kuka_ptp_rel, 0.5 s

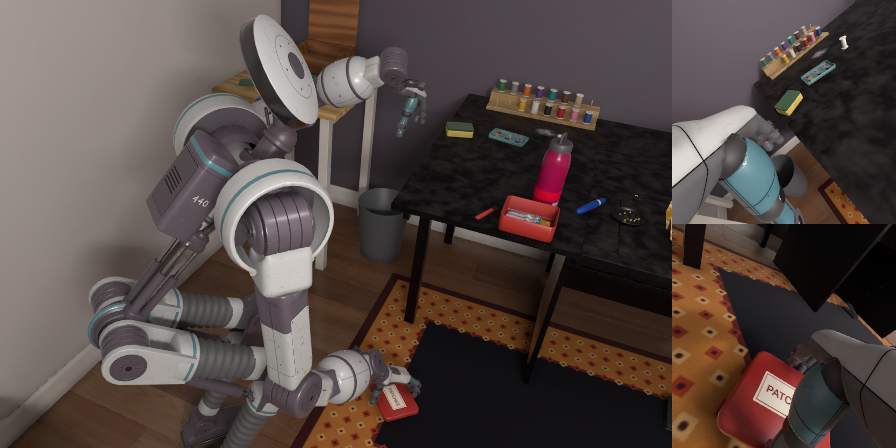R joints 40 5 -31 66 -35 -35 62, 593 -52 54, 3 -1 -100, 99 -11 3, 119, tips 21 -17 150, 30 131 153, 6 129 154. L joints 105 54 -44 113 46 -107 65, 789 335 870, 0 0 -100, -87 -49 0, 119, tips 21 12 152, 30 -128 154, 5 -128 155. Torso joints 188. Base. Camera -211 -1102 1643, 38 73 -56, 90 -43 5

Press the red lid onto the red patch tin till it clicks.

R: PTP_REL {A1 -1.72, A2 3.21, A3 -0.57, A4 8.71, A5 5.76, A6 -4.79, A7 -4.71}
R: GRIP(111.7)
R: SET_thumb({thumb_x 1.6, thumb_y 0.7, thumb_z -0.4})
